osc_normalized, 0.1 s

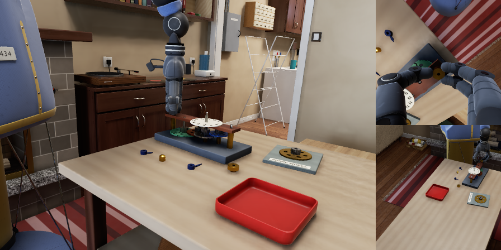R 658 37 84, 0 0 -100, -21 98 0, 15, tips 0 -22 158, 15 15 160, -15 16 160. Camera 845 -823 278, -15 95 -26, 98 17 4

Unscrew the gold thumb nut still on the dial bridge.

[0.003, 0.003, 0.000, 0.001, 0.000, 0.299, 0.99, 0.000, 0.000, 0.000, 0.000, 0.000, 0.000, 0.000, 0.000, 0.000]
